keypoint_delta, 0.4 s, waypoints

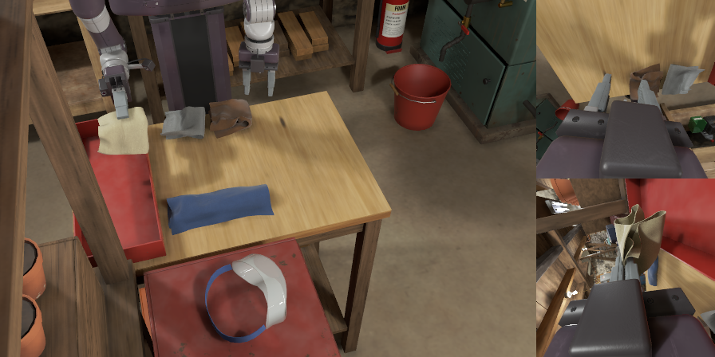R -384 898 1044, 24 27 -93, -7 96 26, 6. L -48 895 1136, -4 100 -6, -99 -4 10, 50. Base. Camera 1874, -2 74 68, 100 3 0

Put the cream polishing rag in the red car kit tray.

R500500500501504500501496498 L501500500499500499499501499 B519436501
